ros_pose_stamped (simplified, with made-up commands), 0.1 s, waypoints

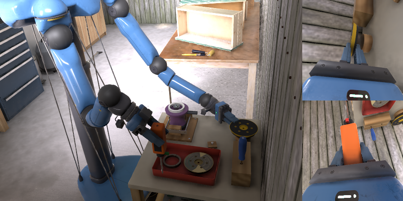R 631 -369 1094, 71 18 -69, -24 97 1, 46. L 744 103 866, 84 -54 -5, -5 3 -100, 16. Base. Camera 1063 -1038 1720, -48 71 -51, 86 50 -11
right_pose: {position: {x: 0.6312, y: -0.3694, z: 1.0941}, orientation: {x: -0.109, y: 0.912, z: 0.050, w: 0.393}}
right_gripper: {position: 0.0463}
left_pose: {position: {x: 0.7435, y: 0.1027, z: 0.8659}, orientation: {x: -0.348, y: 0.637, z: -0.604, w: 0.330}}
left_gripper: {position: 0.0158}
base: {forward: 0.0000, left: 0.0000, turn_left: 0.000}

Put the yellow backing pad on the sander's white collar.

right_pose: {position: {x: 0.6302, y: -0.3693, z: 1.0955}, orientation: {x: -0.113, y: 0.911, z: 0.051, w: 0.394}}
right_gripper: {position: 0.0364}
left_pose: {position: {x: 0.6870, y: 0.1152, z: 0.9147}, orientation: {x: -0.261, y: 0.655, z: -0.659, w: 0.264}}
left_gripper: {position: 0.0004}
base: {forward: 0.0005, left: 0.0005, turn_left: 0.000}
